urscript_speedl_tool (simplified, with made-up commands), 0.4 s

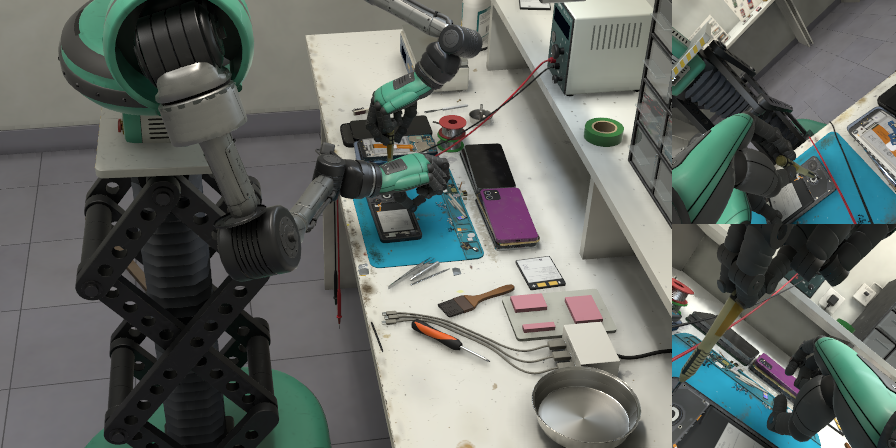R 163 1072 1591, 59 79 19, 75 -62 25, 16, tips 17 25 106, 17 68 107, 6 44 74, -10 41 66, -21 39 60. L 88 997 1671, -4 100 1, 100 4 2, 5, tips 15 -36 124, 24 -55 125, 6 -57 125, -10 -43 56, -22 -42 51. Base. Camera 1888, -1 58 81, 100 1 0

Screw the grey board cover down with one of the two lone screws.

right: speedl(in_tool([0.000, 0.000, 0.000, 0.00, 0.00, 0.00]), a=5)
right: rq_move(213)
right: set_thumb([0.000, 0.000, 0.000])
right: set_index([0.000, 0.000, 0.000])
right: set_middle([0.000, 0.000, 0.000])
right: set_ring([0.000, 0.000, 0.000])
right: set_little([0.000, 0.000, 0.000])
left: speedl(in_tool([-0.002, 0.002, -0.005, -0.03, 0.07, 1.34]), a=5)
left: rq_move(255)
left: set_thumb([0.000, 0.000, 0.000])
left: set_index([0.000, 0.000, 0.000])
left: set_middle([0.000, 0.000, 0.000])
left: set_ring([0.000, 0.000, 0.000])
left: set_little([0.000, 0.000, 0.000])
set_base([0.000, 0.000, 0.000])
